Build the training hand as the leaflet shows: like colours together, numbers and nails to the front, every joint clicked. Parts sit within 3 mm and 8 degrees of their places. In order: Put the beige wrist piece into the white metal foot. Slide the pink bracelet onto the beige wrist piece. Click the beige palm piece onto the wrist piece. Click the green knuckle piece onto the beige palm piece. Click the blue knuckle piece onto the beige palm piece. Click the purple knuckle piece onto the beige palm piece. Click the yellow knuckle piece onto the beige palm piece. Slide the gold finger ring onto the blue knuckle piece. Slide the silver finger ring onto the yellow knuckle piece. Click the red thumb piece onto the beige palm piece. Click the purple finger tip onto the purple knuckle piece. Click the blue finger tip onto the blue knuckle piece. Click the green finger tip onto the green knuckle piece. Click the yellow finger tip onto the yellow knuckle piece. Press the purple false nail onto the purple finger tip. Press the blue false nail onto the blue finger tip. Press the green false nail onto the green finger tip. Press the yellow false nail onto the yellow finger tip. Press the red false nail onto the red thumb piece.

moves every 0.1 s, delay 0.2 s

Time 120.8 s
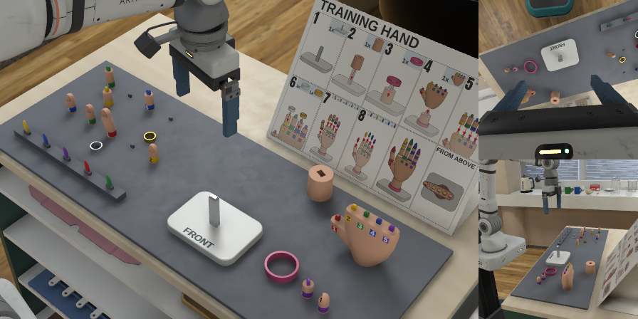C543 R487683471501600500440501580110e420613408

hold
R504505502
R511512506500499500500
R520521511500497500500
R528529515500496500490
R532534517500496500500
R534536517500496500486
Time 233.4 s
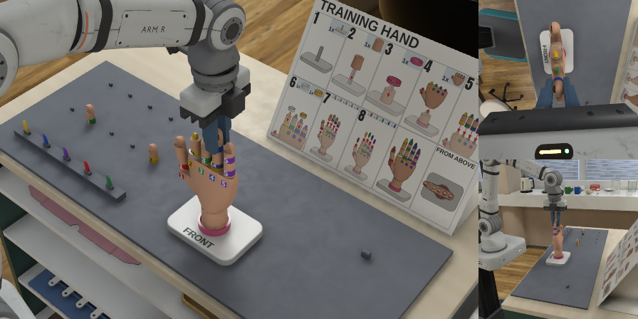C543 R491702473501600500564499577017e426615414

hold
hold
R500500500500500500513
R500501500
hold
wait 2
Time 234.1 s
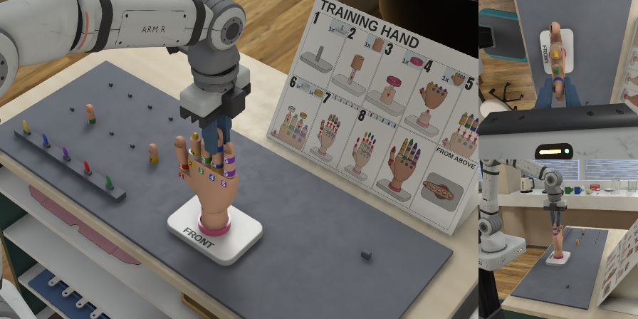C543 R491702473501600500564499577028e426615414

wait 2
R500491500
R499481501
R495476504
R491480510
R483494520
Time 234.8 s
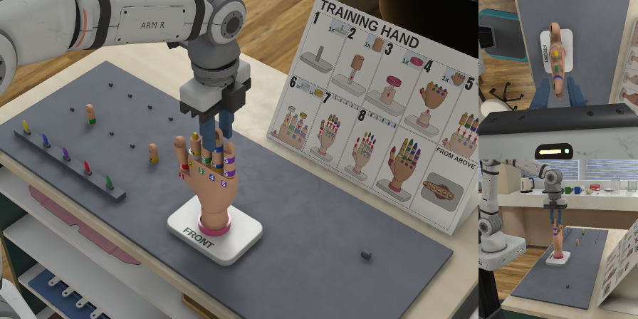C543 R491697474501600500564499577030e424615413

R476509529
R471519534
R469522537
R468522538
R467522538500501500503
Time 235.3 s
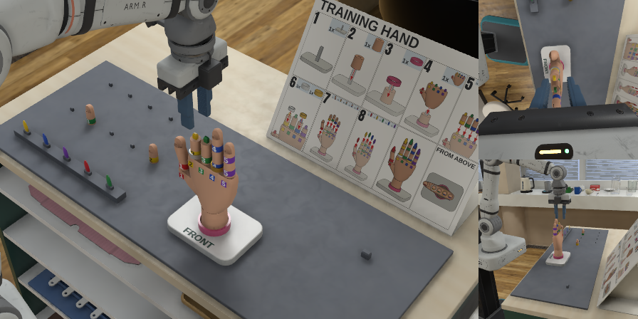C543 R481697485501600500564499577030e424615416

R467522537
R467522537
R468522538501500501500
R468522538
R468523538
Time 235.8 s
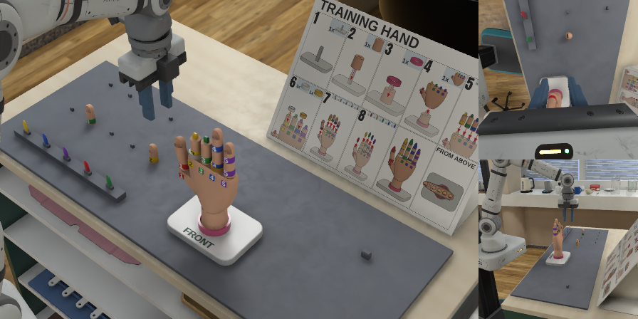C543 R463709505501600499565500576033e424618428

R467522538
R467522538
R468522537
R468522538
R468522538
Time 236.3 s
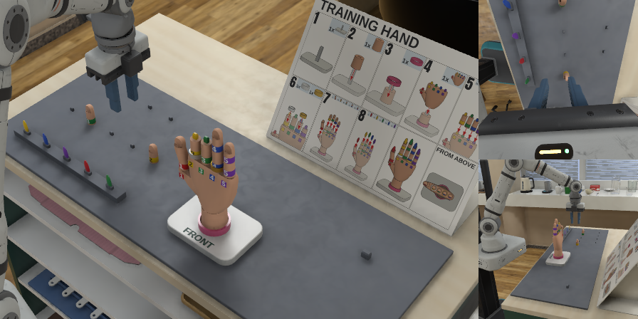C543 R444722528501600500565500576033e421627448

R469522536
R471520534
R477516527
R484511518
R492505509
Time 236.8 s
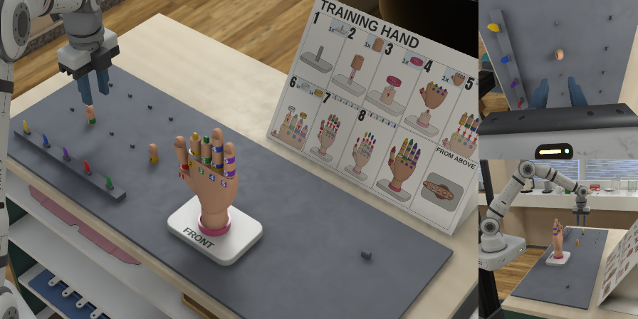C543 R429733546501600500565500576033e417636462

hold
hold
hold
hold
R500510500500501500500
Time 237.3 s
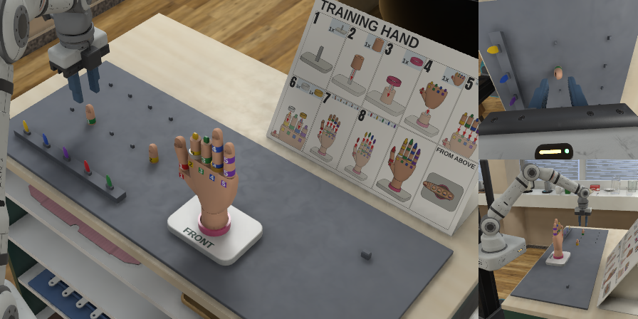C543 R425736551501600500565499576033e415640466

R500521500
R500529500
R500530500
R500525499
R500517499
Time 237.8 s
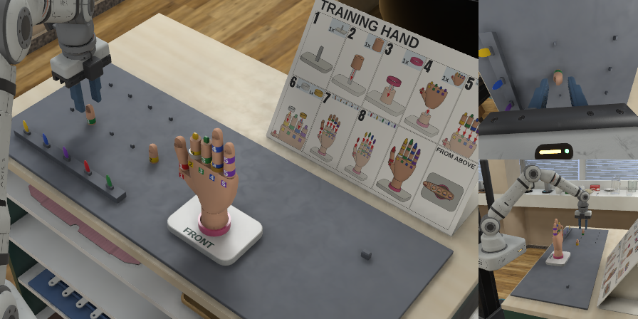C543 R425743551501600500566499576033e416643469

R500508500
hold
hold
R500499500500500500467
hold
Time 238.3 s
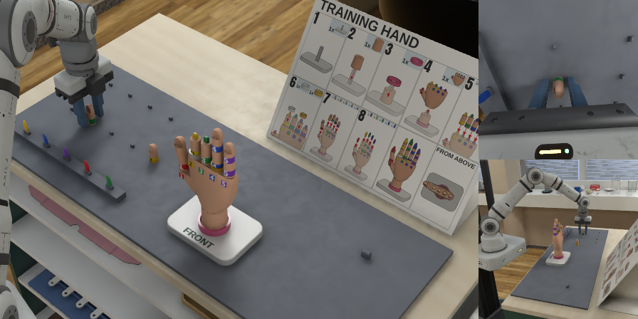C543 R425751551500600500566499576033e416646472

hold
hold
hold
hold
hold
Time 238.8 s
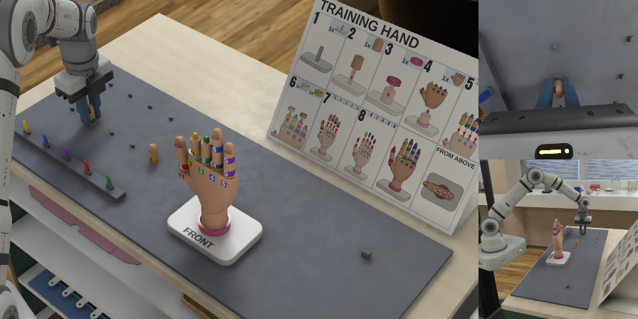C543 R425751551500600500566499576017e416646472

hold
R500491500
R500480499
R501468498
R504462496
R509457490
R515456482
